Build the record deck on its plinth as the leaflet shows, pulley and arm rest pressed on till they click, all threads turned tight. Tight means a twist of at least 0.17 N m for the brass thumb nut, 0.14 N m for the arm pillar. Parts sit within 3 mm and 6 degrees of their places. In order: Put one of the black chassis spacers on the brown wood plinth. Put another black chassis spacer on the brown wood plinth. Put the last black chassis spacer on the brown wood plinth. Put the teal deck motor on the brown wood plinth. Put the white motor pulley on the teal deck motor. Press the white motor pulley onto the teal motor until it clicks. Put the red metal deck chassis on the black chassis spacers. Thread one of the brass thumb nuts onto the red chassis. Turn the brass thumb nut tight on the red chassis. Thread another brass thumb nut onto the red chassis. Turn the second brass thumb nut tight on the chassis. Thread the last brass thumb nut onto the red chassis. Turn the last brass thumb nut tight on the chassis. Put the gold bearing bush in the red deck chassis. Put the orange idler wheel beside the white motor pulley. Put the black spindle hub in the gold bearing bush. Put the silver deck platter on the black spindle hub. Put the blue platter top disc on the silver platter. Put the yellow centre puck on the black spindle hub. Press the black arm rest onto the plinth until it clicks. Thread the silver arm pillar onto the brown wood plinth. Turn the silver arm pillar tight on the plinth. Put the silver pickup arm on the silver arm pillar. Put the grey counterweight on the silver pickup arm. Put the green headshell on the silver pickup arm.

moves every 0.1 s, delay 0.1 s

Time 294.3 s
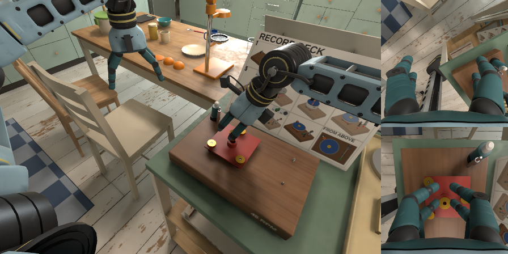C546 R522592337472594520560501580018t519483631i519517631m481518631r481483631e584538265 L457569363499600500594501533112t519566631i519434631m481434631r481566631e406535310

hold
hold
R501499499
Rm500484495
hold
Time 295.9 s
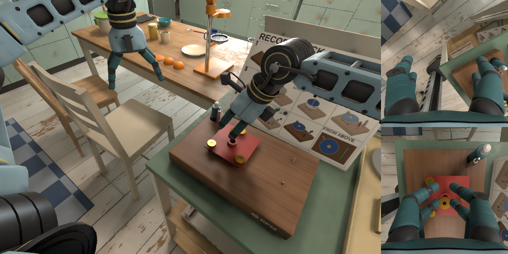C546 R522590337473594520560500580018t519483631i519517631m481517631r481482631e584537265 L457569363499600500594501533112t519566631i519434631m481434631r481566631e406535310

R501513498
R501508498m500483493
hold
Rr500517494
Rm500482493
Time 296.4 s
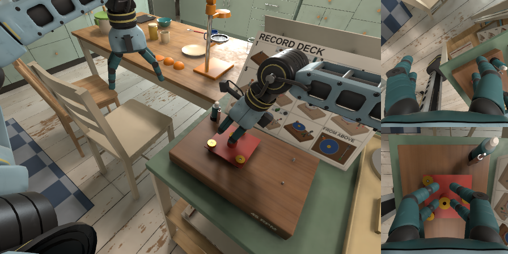C546 R522595337474594521560499580018t519483631i519517631m481517631r481483631e584539265 L457569363499600500594501533112t519566631i519434631m481434631r481566631e406535310

hold
hold
R500497498
R500491498
R500486499
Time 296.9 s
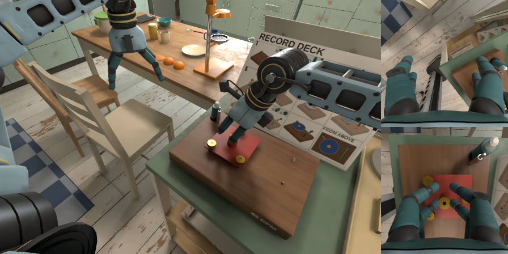C546 R522595337474594520560499580018t519483631i519517631m481517631r481482631e584539265 L457569363499600500594501533112t519566631i519434631m481434631r481566631e406535310

R499483499r500518493
R499487498
hold
hold
R501499499
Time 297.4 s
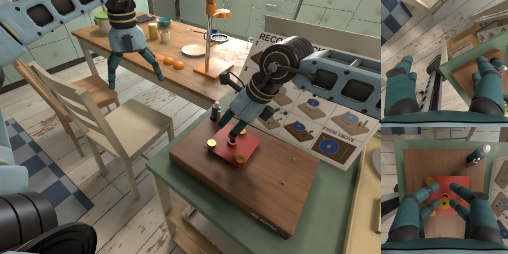C546 R522590337474594521560499580018t519483631i519517631m481517631r481482631e584536265 L457569363499600500594501533112t519566631i519434631m481434631r481566631e406535310

Rr500519493
Rr500519492
R500500498
R501506499
R502513499500500501500r500520492
R502516499
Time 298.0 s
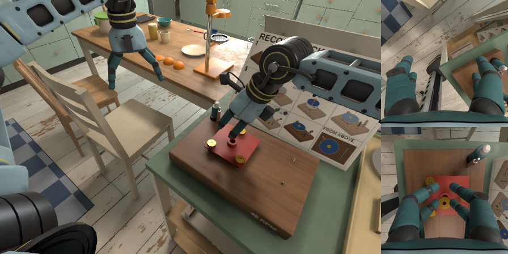C546 R522590337474594521560499580018t519483631i519517631m481517631r481482631e584537265 L457569363499600500594501533112t519566631i519434631m481434631r481566631e406535310

R502514499
R501508499
hold
R500500498r500520492
Rm500482492r500520491
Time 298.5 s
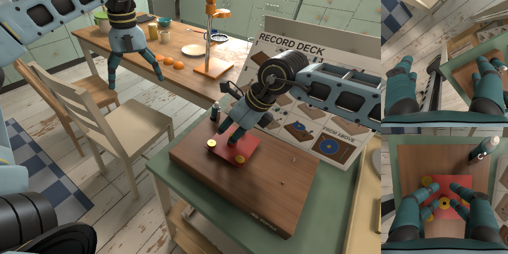C546 R522596337473594520560500580018t519483631i519517631m481517631r481482631e584539265 L457569363499600500594501533112t519566631i519434631m481434631r481566631e406535310

hold
R501500498r500521491
R501505498
R500510498
R500509499
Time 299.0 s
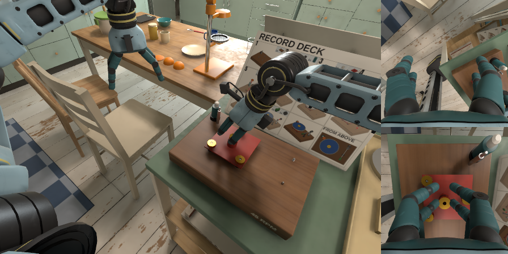C546 R523597337473594520560500580018t519483631i519517631m481517631r481483631e584540265 L457569363499600500594501533112t519566631i519434631m481434631r481566631e406535310

hold
hold
Rm500481493
Rr500521491
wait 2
Rt500489500i500512500m500492495r500509494
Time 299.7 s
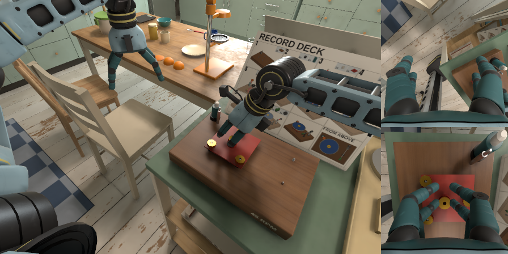C546 R522599337473594520560500580018t519483631i519517631m481517631r481483631e584541265 L457569363499600500594501533112t519566631i519434631m481434631r481566631e406535310

Rt500487500i500513500m500496496r500505495
Rm500499496r500503495
Rm500500497r500501496
Rm500502498r500499498
Rm500504500r500497500
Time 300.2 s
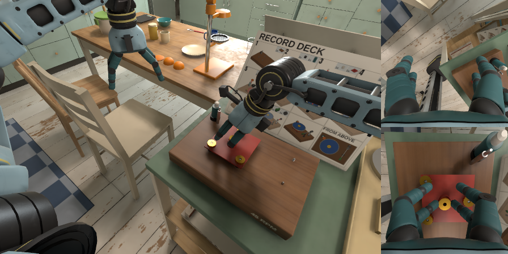C546 R522599337473594520560500580043t519470632i519529631m481520628r481481627e584541265 L457569363499600500594501533112t519566631i519434631m481434631r481566631e406535310

Rm500505501r500495502
Rm500508503r500493503
Rm500507503r500492503
R500500498m500506502r500493503
hold
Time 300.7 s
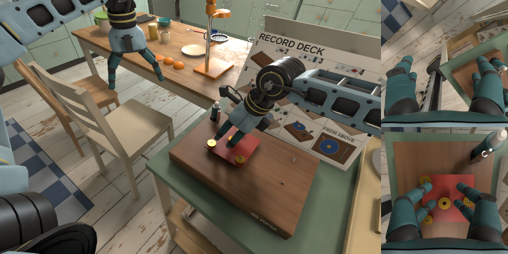C546 R522599337473594520560500580043t519470632i519530631m481528631r481474630e584541265 L457569363499600500594501533112t519566631i519434631m481434631r481566631e406535310

Rr500497501
R501494498r500499500
R501483499
R502479496500502500500
R505483490500504501500e507488493
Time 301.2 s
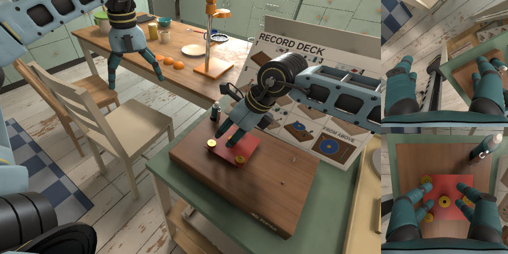C546 R523596337473594520560500580043t519470632i519530631m481530631r481470631e584540265 L457569363499600500594501533112t519566631i519434631m481434631r481566631e406535310

R512492479501515501500
R520498467502530502500
R526501456504545503500
R528501450505555503500
R526500451505560502500
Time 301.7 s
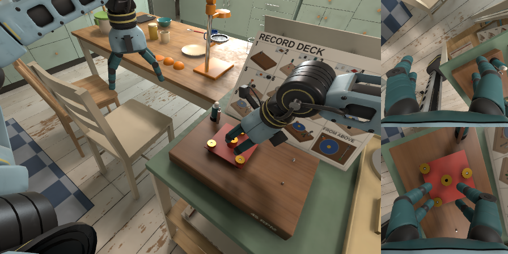C546 R530593325482592534588499548044t519470632i519530631m481530631r481470631e594532256 L457569363499600500594501533112t519566631i519434631m481434631r481566631e406535310

R523499456505561501500
R521499460505562500500e486470492
R520499463505562498500e478473501
R522501462505562497500e474478506
R526504459504562495500e475484509
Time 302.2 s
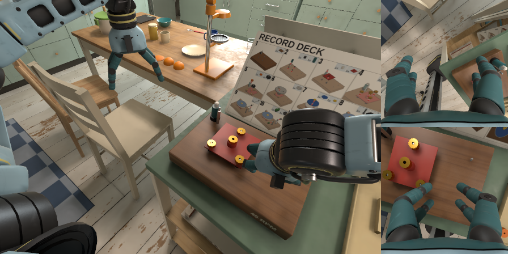C546 R542593307520589542590501456044t519470632i519530631m481530631r481470631e594518247 L457569363499600500594501533112t519566631i519434631m481434631r481566631e406535310

R531509454503562494500e480490508
R537514448502561494500e489496506
R542519444501559493500e499501502
R544521441500557493500
R545523440499556493500
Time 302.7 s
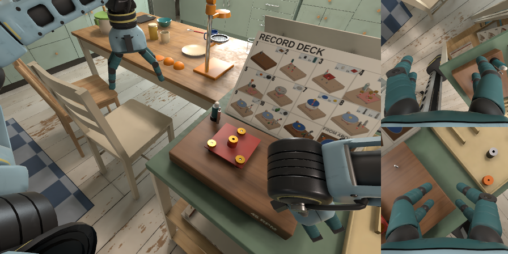C546 R559599284553585510517501401044t519470632i519530631m481530631r481470631e588513249 L457569363499600500594501533112t519566631i519434631m481434631r481566631e406535310

R545523440498555494500
R542520444497555495500
R537515449496555495500e535521477
R527508460495552495500e532522477
R517501472495547496500
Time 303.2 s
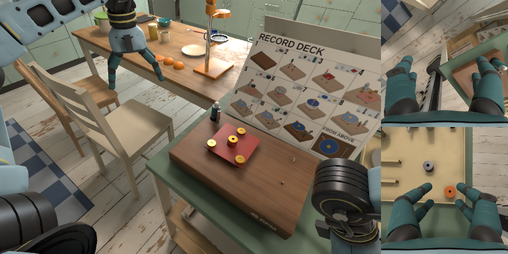C546 R576607261549581467443501418044t519470632i519530631m481530631r481470631e600519242 L457569363500600500594501533112t519566631i519434631m481434631r481566631e406535310

R507498484496536497500
R498499493497522499500
R495501498
hold
hold
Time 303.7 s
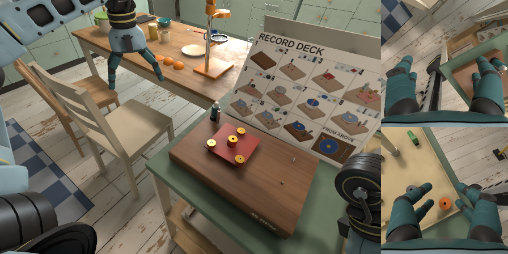C546 R578608253528577442410500456044t519470632i519530631m481530631r481470631e606524236 L457569363499600500594501533112t519566631i519434631m481434631r481566631e406535310

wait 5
R500500499
hold
hold
R500509499e503509504
R500517499e506518506
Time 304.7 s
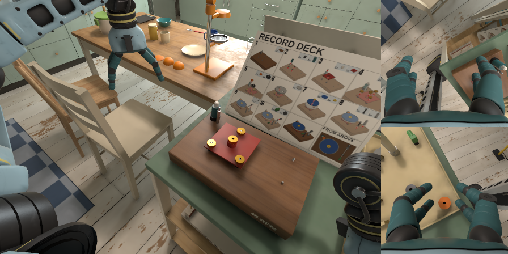C546 R578608253528577442410500455044t519470632i519530631m481530631r481470631e606524237 L457569363499600500594501533112t519566631i519434631m481434631r481566631e406535310

R501520499e506522507
R501517499e505519505
R500511499e503512503
hold
hold
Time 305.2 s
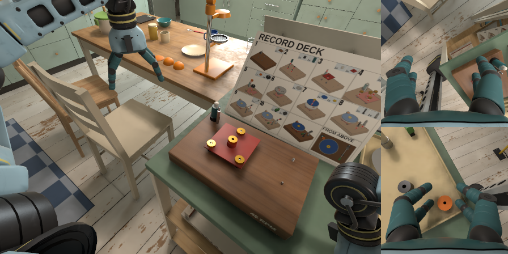C546 R578615253528576442410499456044t519470632i519530631m481530631r481470631e608532239 L457569363499600500594501533112t519566631i519434631m481434631r481566631e405535310

hold
hold
Rt500506500i500495500m500495500r500505500
hold
Rt500506500i500494500m500495500r500505500
Rt500504500i500495500m500495500r500505500
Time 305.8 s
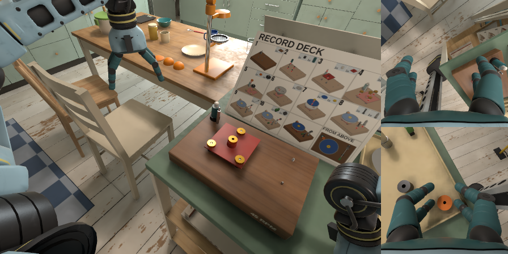C546 R578615253528577442410500456037t519474632i519527631m481527631r481472631e608532239 L457569363499600500594501533112t519566631i519434631m481434631r481566631e406535310

Rt500501500i500499500m500498500r500502500
Rt500505499i500494499m500494499r500506499
Rt500508497i500489496m500490497r500511497
Rt500508497i500488496m500489497r500512497
Rt500497501i500502501m500501501r500501501
Rr500500501
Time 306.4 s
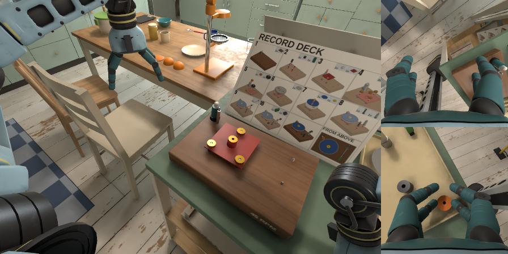C546 R578615253528577442410500455015t519484629i519515629m481521630r481479630e608532239 L457569363499600500594501533112t519566631i519434631m481434631r481566631e406535310

hold
Ri500504501
Rm500499500
hold
Rm500498500
hold
Rt500501500i500499500m500497500r500502500
Rt500505499i500493498m500493498r500507498
R501498499t500508497i500488496m500488496r500512496
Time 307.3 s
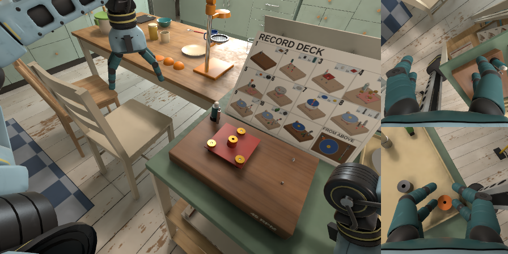C546 R578615253528577442410500455026t519479631i519521631m481522632r481478631e608532239 L457569363499600500594501533112t519566631i519434631m481434631r481566631e406535310

R501489499t500501500i500499500m500497499r500502500
R500479499
R499472498i500506502r500502500
R500471498m500497499
R500480498r500504499
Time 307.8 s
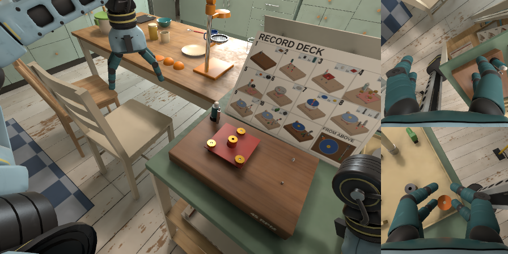C546 R578609253528577443410500455021t519481631i519518631m481522631r481478632e609529236 L457569363499600500594501533112t519566631i519434631m481434631r481566631e406535310

Rm500496499
Rr500505499
Rm500495500
Rr500505499
R500500499500499499500r500506498
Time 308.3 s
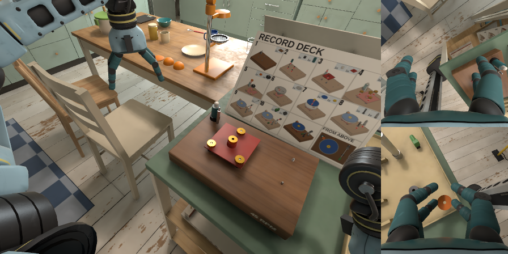C546 R578604253528577442410500455022t519481631i519520631m481521632r481479632e609527234 L457569363499600500594501533112t519566631i519434631m481434631r481566631e406535310

R499500501500492499500m500494499
R497500504500481500500m500494498
R492500513500466500500m500493498
R486500523500454500500r500506499
R478496538500446500500m500493498
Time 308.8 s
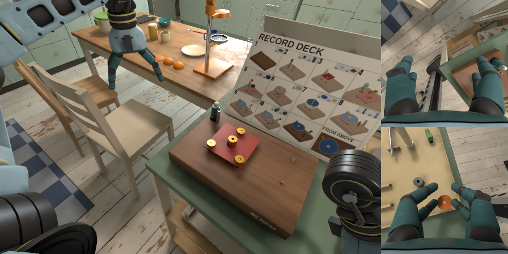C546 R577604257544576453427500432023t519481631i519520631m481521632r481479631e606526239 L457569363499600500594501533112t519566631i519434631m481434631r481566631e405535310

R471491550500444501500r500507498e464487534
R467486558501446501500m500492497
R465483561501448501500
R465483561501450500500r500508498
R466483562501450500500m500492497
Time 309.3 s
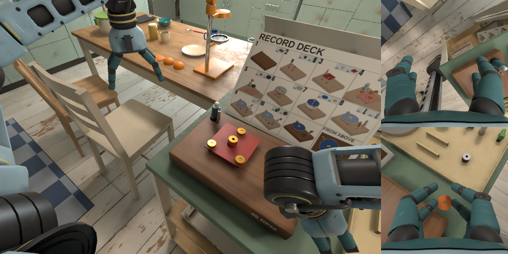C546 R564599282564577501502499400023t519481631i519520631m481521631r481479631e591521253 L457569363499600500594501533112t519566631i519434631m481434631r481566631e406535310

R467484563501448501500
R468485563501446501500m500491497r500509498
R468487564502445501500e503497496
R468488564502446501500r500509497
R469488565502450501500
